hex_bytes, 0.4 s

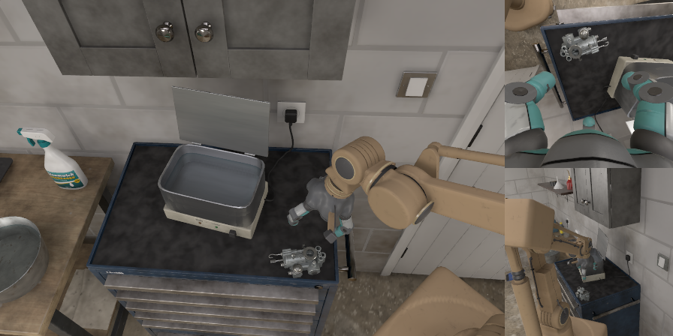R 115 744 454, -24 97 9, -74 -24 63, 99, tips 0 -60 120, 52 30 120, -52 30 120. Camera 956, -4 78 62, 100 5 0

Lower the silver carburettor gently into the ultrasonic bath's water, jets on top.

8CE7AEA8486AB658DA401800800800800800800800800800
